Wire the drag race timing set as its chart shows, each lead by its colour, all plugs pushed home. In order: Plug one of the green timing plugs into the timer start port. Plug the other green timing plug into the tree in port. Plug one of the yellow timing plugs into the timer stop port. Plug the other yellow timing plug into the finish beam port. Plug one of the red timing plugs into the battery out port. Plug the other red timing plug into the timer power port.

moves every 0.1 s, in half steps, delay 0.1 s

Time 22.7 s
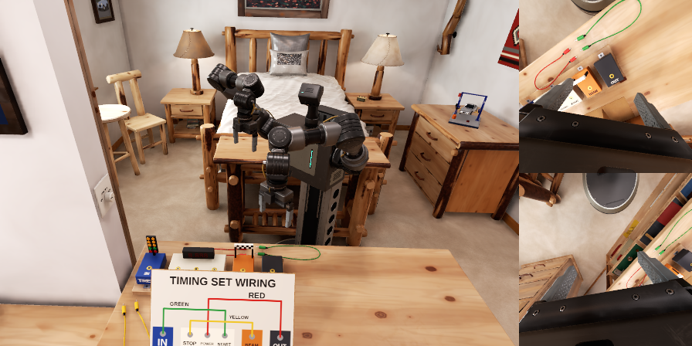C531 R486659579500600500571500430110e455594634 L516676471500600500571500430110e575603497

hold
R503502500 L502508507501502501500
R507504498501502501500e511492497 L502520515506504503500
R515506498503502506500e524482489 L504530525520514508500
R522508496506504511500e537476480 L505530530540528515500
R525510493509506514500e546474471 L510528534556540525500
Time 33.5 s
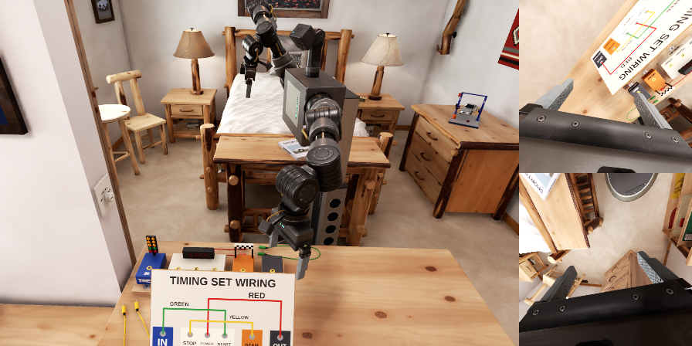C531 R488607628489596527504527404110e501524672 L517647393494600496452500588110e545584462

B533500500
B540500500
B548500500
B555500500
B560500501
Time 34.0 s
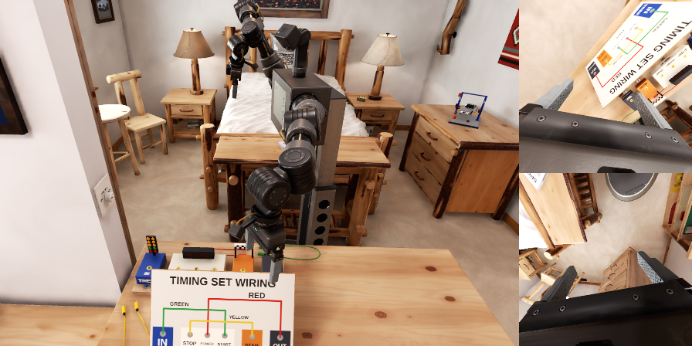C531 R470607625490596527504527404110e483524669 L499647390494600496452500588110e528584459

R497500500 B565500501
B568500500
L496500502 B571500500
B573500500
B575500500
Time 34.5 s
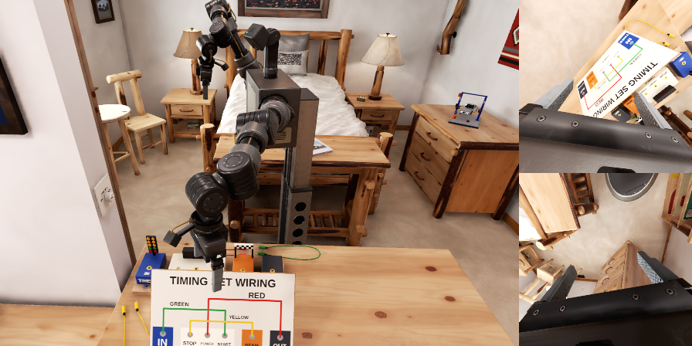C531 R436607619490596527504527404110e450523663 L465647384495600497452500588110e494584453

B575500500
B573500500
B569500500
B567500499
B563500500
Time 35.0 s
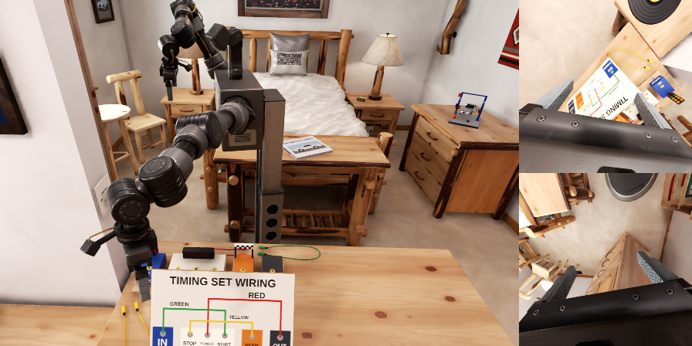C531 R398607612490596527504527404110e412523656 L428648377495600497452500588110e457584446

B556500500
B552500500
B545500500
B537500500
B528500500
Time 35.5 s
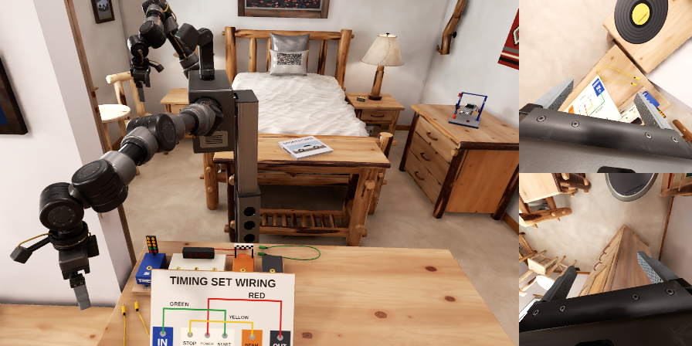C531 R370607607490596527504527404110e384523651 L399647372495600497452500588110e428584441

B521500500
B512500500
B505500502
B500500512
B499500527
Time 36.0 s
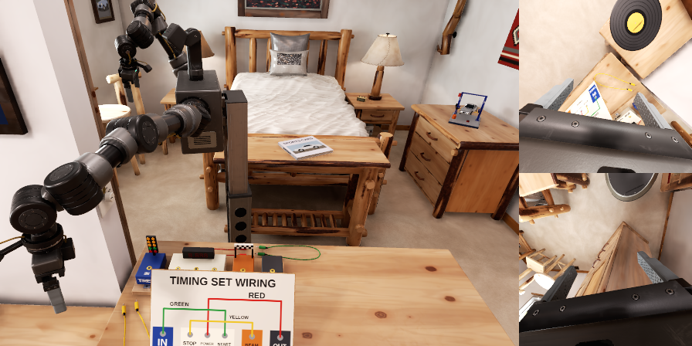C531 R360607606490596527504527404110e374523650 L390648371495600497452501588110e419584440

L507500498 B500500543
B500500556
R500500494 L504504496 B500500566
L504502498 B500500571
B500500573
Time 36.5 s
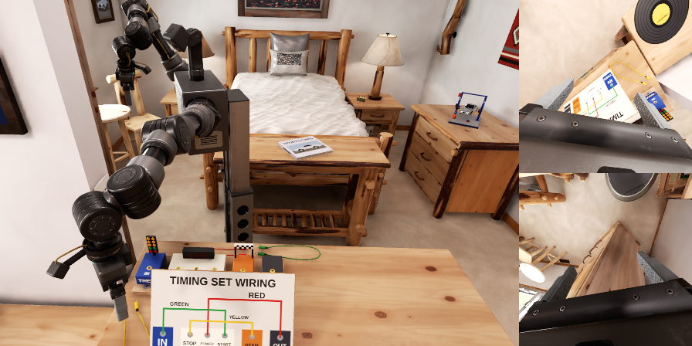C531 R360607592486596525520527406110e367524637 L428647365495600496439501579110e445584437

B500500573
B500500566
B500500558
B500500545
L494498500 B500500529
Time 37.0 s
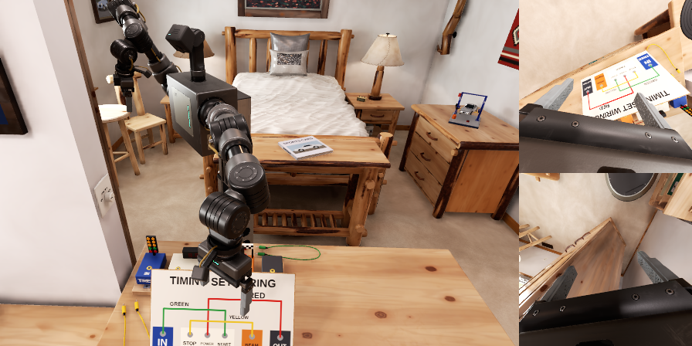C531 R365607571480596521542528413110e359524616 L485648367496600495421500562110e484584442

B500500513
R496500504 L490496502
hold
hold
hold
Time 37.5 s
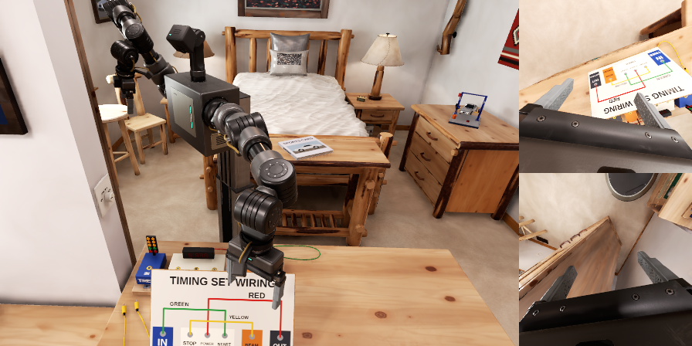C531 R366607566479596519546527416110e358523612 L496647369497600494418500557110e492584444

hold
L505508518501498501460
L507516545502494504460
L512528584506486508460
L517534614509476514460
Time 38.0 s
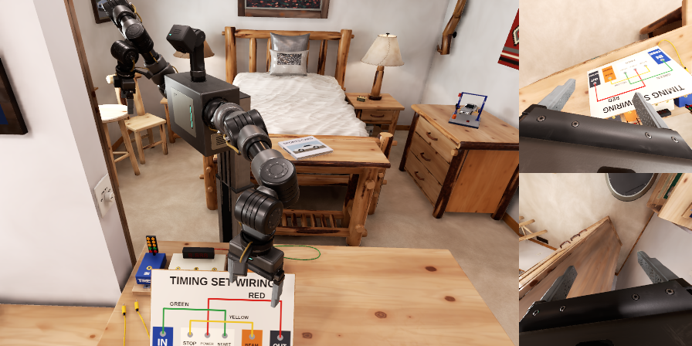C531 R366607566479596520546528416110e358523612 L497649372496600495417499556096e490581444

L525540632512466519460e443434518
L528544638515460522463
L528548638518454525500
L528546635519450526500
L524546631521446525500
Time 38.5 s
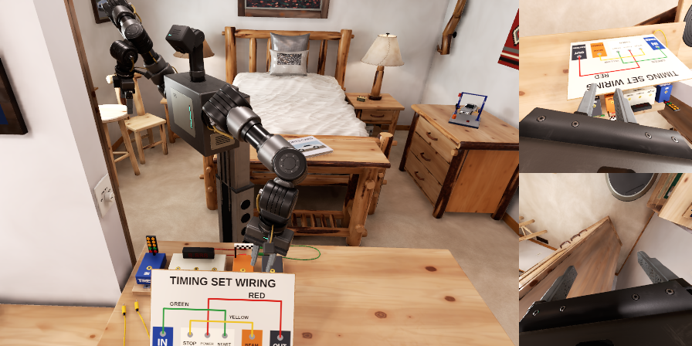C531 R365607567479596520546527416110e358524612 L502658401481598501407482531030e480567448

L519544629522442523500e540496507
L515542625522440520500e543504504
L515540625522438520500e548512504
L515540623523438519500e553516505
L516538621525438517500e561514510
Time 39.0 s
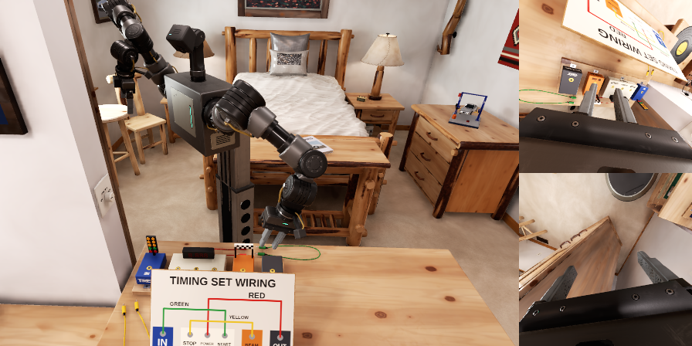C531 R366607566479596520546527416110e358523612 L508669431462593502409463481030e489566450

L515538623526436513500e569506517
L512540623526438510500e569518514
L508542624527438509500e564536507
L506546623529438507500e562556503
L506554617528440505500
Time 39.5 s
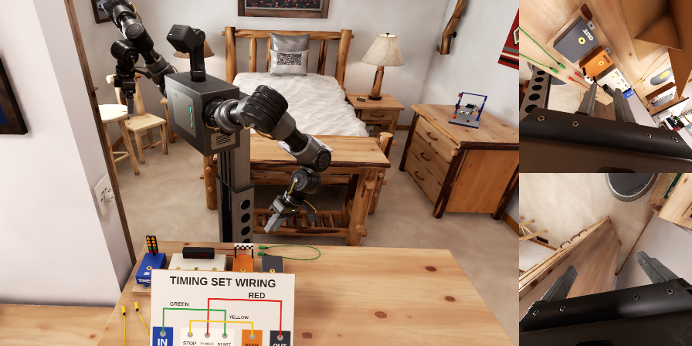C531 R366607567479596519546527416110e358523612 L511678460452588498436463432030e504571452

L505568613527442503500
L504586602527444500500
L502604589528446499500
L499622572528452499500
L494630554527456497500
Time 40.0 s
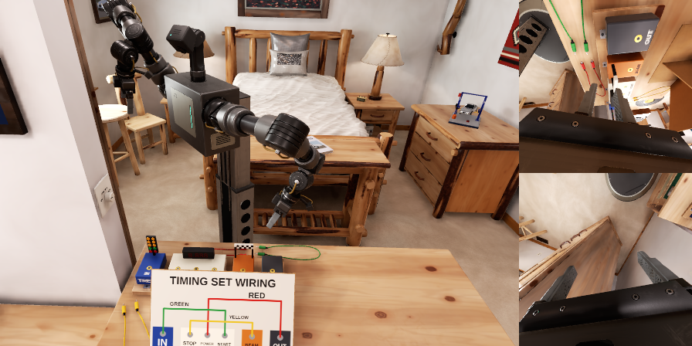C531 R366607567479596519546527416110e358524612 L512696485452588494478481404030e521591454

L487632540522464496500
L481626529518470495500
L475602518513480495500
L473574505508488497500
L479542499
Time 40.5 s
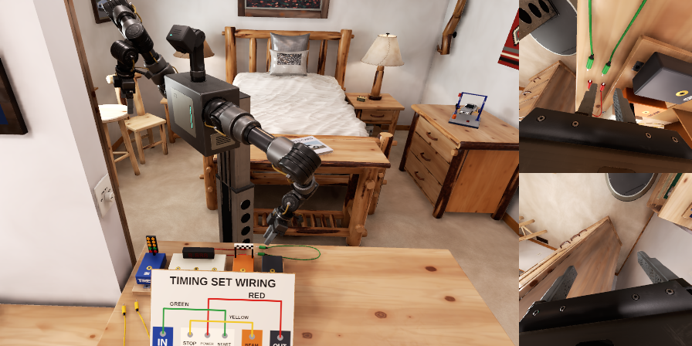C531 R366607566479596519546527416110e358524612 L509726495455589496506498400030e531616461

L487524499
hold
hold
hold
hold
L500500500
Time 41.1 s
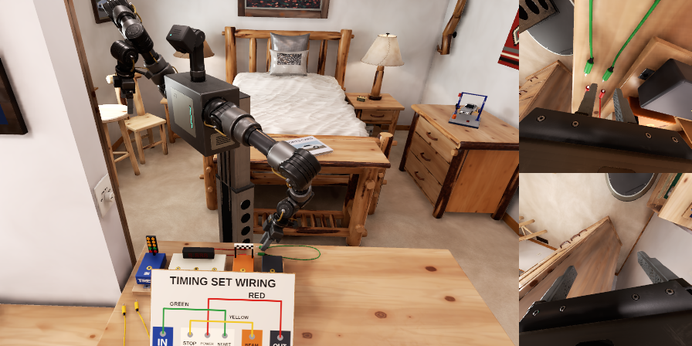C531 R366607566479596519546527416110e358524612 L506732495456590497508500400030e532619461

L497508500500502500503
L494524500500506500500
L494540500500508500500
L497550500
L497546500
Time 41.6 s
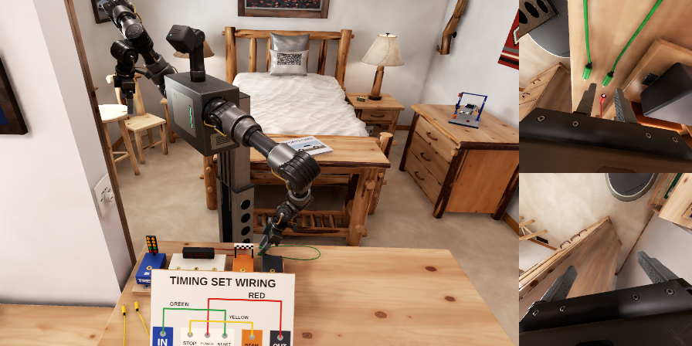C531 R366607567479596519546527416110e358524612 L505737495456590498504500400033e532622462

L499532501
L499516501
hold
hold
L500500500500500500467
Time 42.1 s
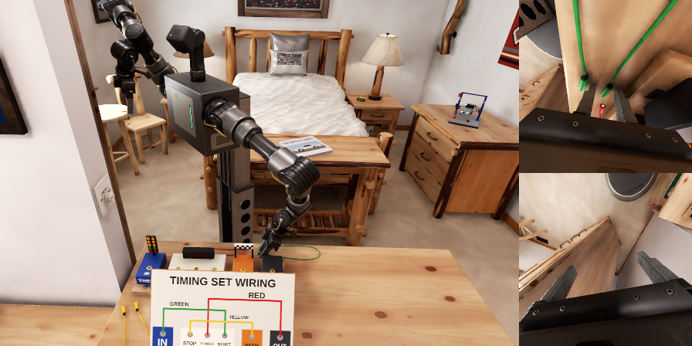C531 R366607566479596519546527416110e358524612 L505743495456590498504500400033e533628464

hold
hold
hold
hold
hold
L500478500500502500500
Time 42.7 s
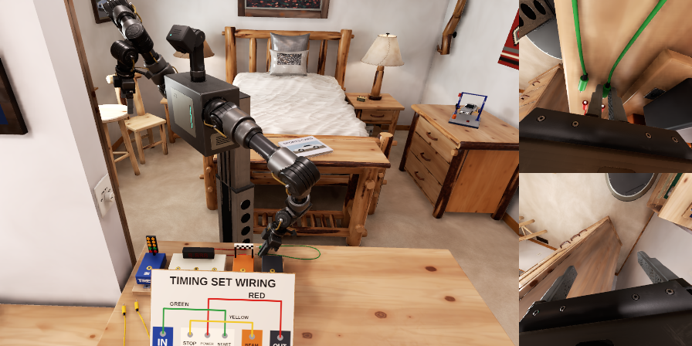C531 R366607566479596519546527416110e358524612 L505743495456590498504500400012e533628464

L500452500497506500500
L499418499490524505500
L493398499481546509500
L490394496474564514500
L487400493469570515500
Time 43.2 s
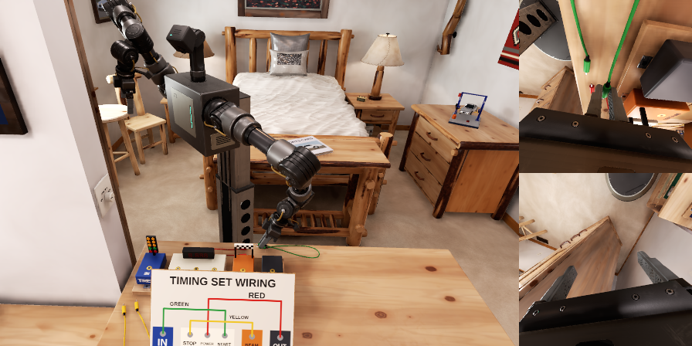C531 R366607566479596520546528416110e358524612 L504727495453588500485492402013e531617461

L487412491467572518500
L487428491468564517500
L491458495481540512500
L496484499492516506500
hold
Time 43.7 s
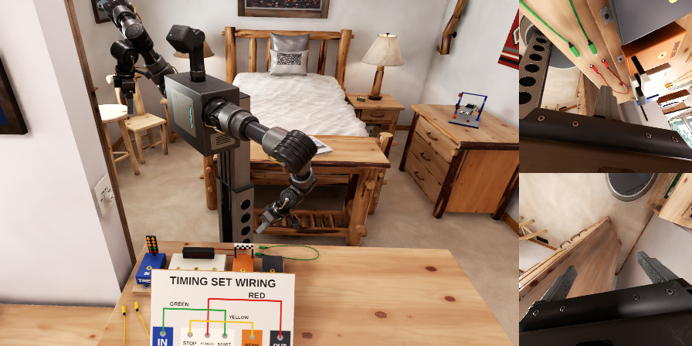C531 R366607566479596520546527416110e358524612 L502711493445583505445469423000e527602456

hold
L506510503504492498530
L510522507510480495500
L516534509517462491500
L517540511524446489500
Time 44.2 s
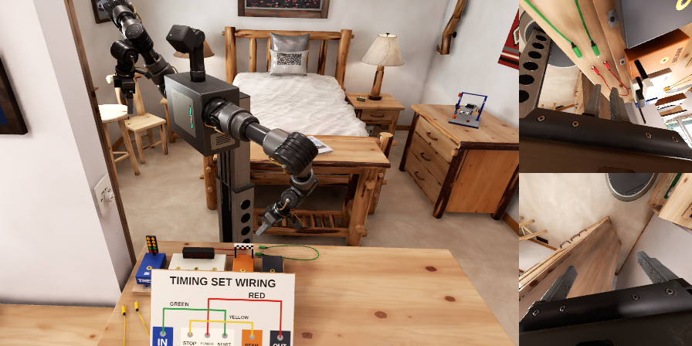C531 R366607566479596519546527416110e358524612 L503713494446584504451472418025e527604457

L516542509528436488500
L512542508528434488500
L504544504525436488500
L499546501521442489500
L490546499514456494500
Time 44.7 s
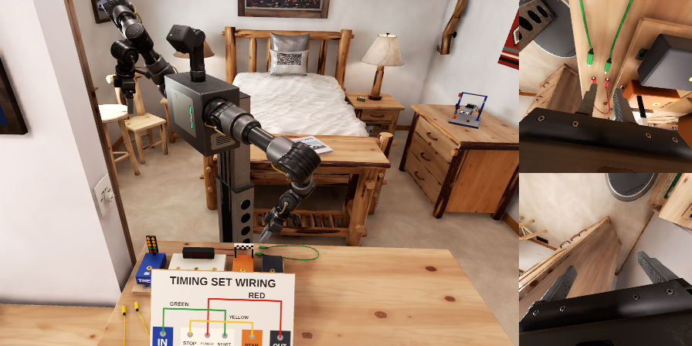C531 R366607566479596519546527416110e358524612 L506724495454589497497495400030e531613460

L484542496508474497500
L484530496
L490518496
hold
hold
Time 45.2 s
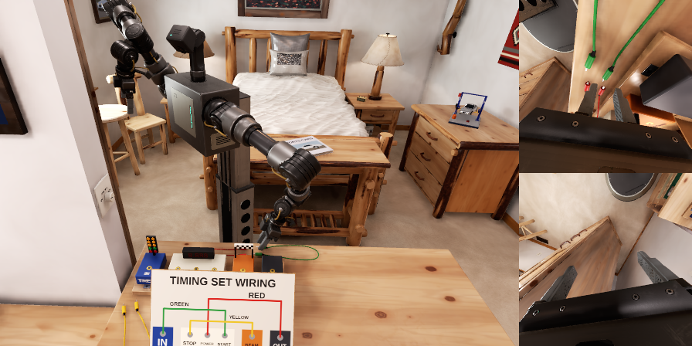C531 R366607566479596519546527416110e358524612 L503731495456590494513500401030e532620461

hold
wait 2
L497518500500500497495
L497538500
L494552500501502496500
L499554499
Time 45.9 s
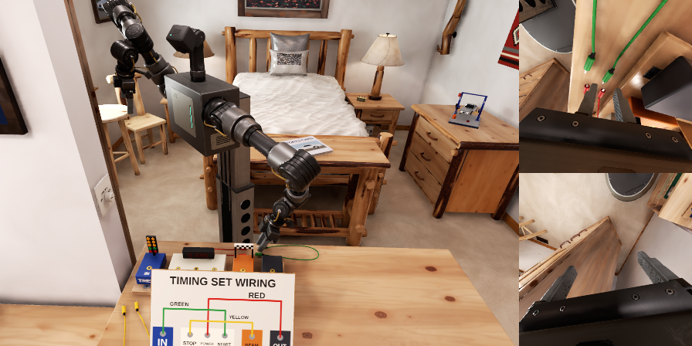C531 R366607567479596519546527416110e358524612 L503734495457590494513500401029e532622462

L499540499
L500526503
hold
hold
hold
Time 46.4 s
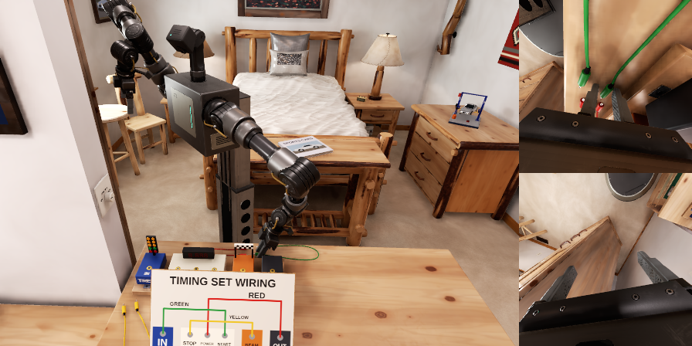C531 R366607566479596519546527416110e358524612 L502743495458591495512500401025e533628464

L500500500500500500475
hold
hold
hold
hold
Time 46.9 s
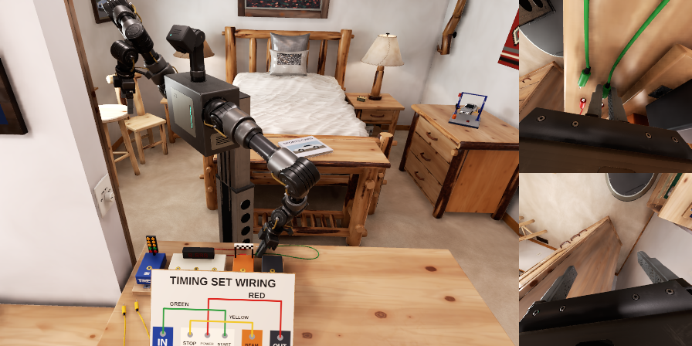C531 R366607566479596519546527416110e358524612 L502743495458591495512500401012e533628464

hold
L500478500
L499456499497504500500
L499424499492522503500
L494406497485544508500
L493398496476562511500
L488406495472568512500
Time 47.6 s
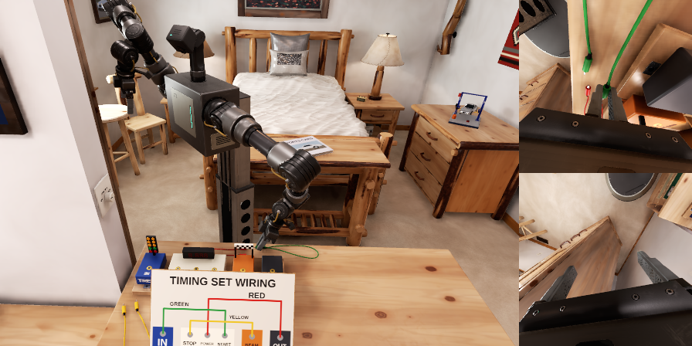C531 R366607566479596520546528416110e358524612 L502731494457590496499496400012e531618461

L487416493471570514500
L487424491469570515500
L485430489467570518500
L485434489464570518500
L480440484464568518500
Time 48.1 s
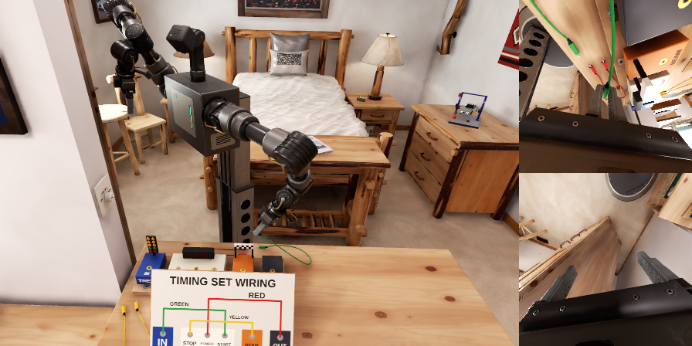C531 R366607566479596520546528416110e358524612 L499711493447585503448470420012e526602456

L475448480464566518500
L469456472460566520500
L468462467458564522500
L465470465457562523500
L463476463457562523500
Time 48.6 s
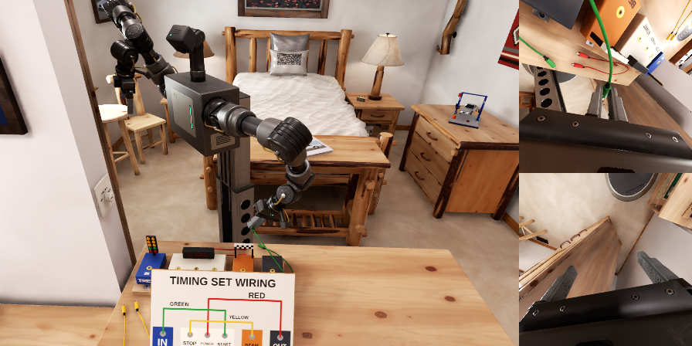C531 R366607566479596519546527416110e358524612 L493699487437577509424442471012e521591454

L462482462456560524500
L462484459454558526500
L462490459452558526500
L462492459452556526500
L459496459450554528500
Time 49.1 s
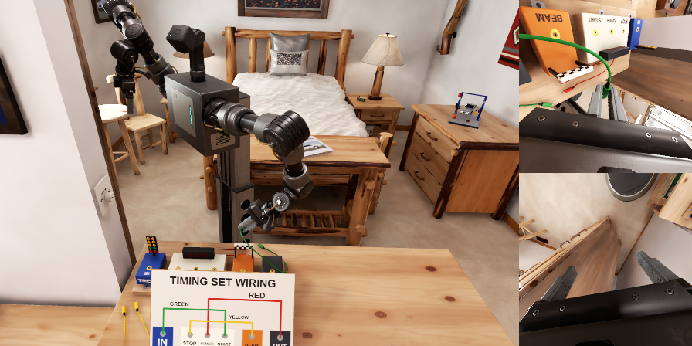C531 R366607566479596519546527416110e358524612 L484695478429568516438428531012e519587454

L457498458450552528500
L457502455449550529500
L458504454447550530500
L457508452445548531500
L456514454445546531500
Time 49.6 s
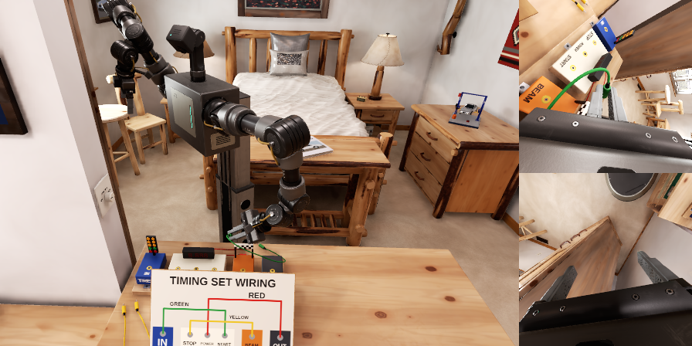C531 R366607566479596519546527416110e358524612 L474695468422558522479442578012e520590454

L457528455446542532500
L457544458445542533500
L463562469449536532500
L468574481453532527500
L474572495467522518500
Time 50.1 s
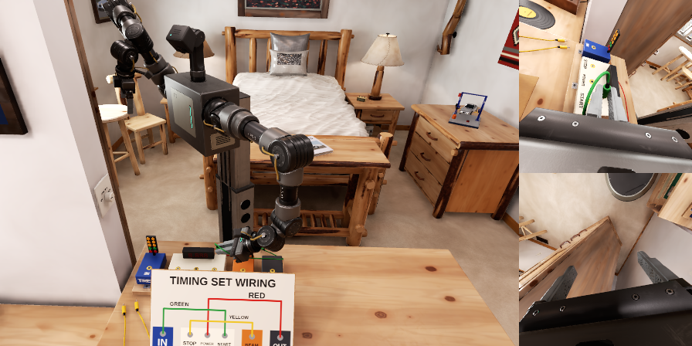C531 R366607566479596519546527416110e358524612 L464703458416547528522482596012e524605455

L478558504479512511500
L483538506
L489522506
hold
hold
